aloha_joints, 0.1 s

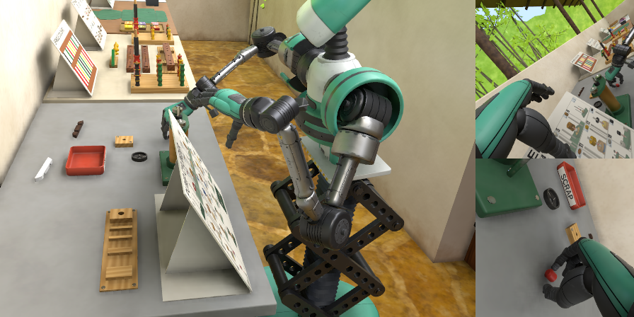R joints 98 82 -113 123 36 -47 35, 479 -331 837, 14 -34 -93, 92 39 0, 14, tips 15 26 124, 15 68 125, 6 43 74, -10 40 66, -21 39 60. L joints 29 26 25 129 92 -94 -20, 410 206 1118, 31 -52 -80, -41 69 -60, 96, tips 15 12 123, 21 -106 124, 4 -106 125, -13 -107 122, -28 -104 102. Torso joints 231. Base. Camera 578 1174 1536, -20 -86 -46, -98 19 7
[0.513, 0.460, 0.443, 2.251, 1.599, -1.645, -0.357, 1.00, 0.015, 0.012, 0.123, 0.021, -0.106, 0.124, 0.004, -0.106, 0.125, -0.013, -0.107, 0.122, -0.028, -0.104, 0.102, 1.711, 1.438, -1.971, 2.151, 0.623, -0.827, 0.615, 0.15, 0.015, 0.026, 0.124, 0.015, 0.068, 0.125, 0.006, 0.043, 0.074, -0.010, 0.040, 0.066, -0.021, 0.039, 0.060, 0.231, 0.000, 0.000, 0.000]

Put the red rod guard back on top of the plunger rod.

[0.513, 0.460, 0.443, 2.251, 1.599, -1.645, -0.357, 1.00, 0.015, 0.012, 0.123, 0.021, -0.106, 0.124, 0.004, -0.106, 0.125, -0.013, -0.107, 0.122, -0.028, -0.104, 0.102, 1.671, 1.396, -1.981, 2.199, 0.403, -0.951, 0.717, 0.15, 0.015, 0.026, 0.124, 0.015, 0.067, 0.125, 0.006, 0.043, 0.074, -0.010, 0.040, 0.066, -0.021, 0.039, 0.060, 0.231, 0.000, 0.000, 0.000]
